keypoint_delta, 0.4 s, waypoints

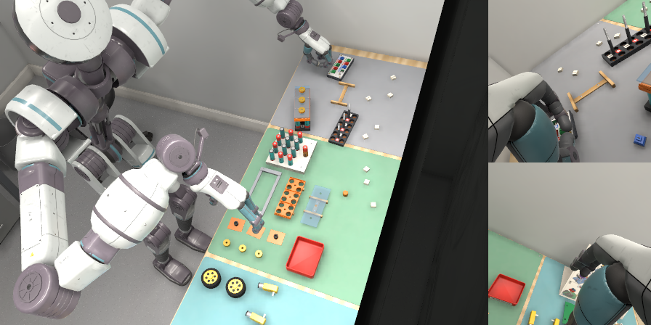R -181 1149 641, 0 100 0, 84 0 -54, 119, tips 21 -14 152, 30 130 154, 6 130 155. L 105 1489 1488, 4 100 -2, -90 4 43, 0, tips 24 -46 133, 27 -71 135, 9 -55 89. Base. Camera 1558, -11 82 57, 99 14 0

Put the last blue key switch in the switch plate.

R500500500i500500500m500500500 L469507491490500504490501503t500500500i500500499m500501503 B500500500
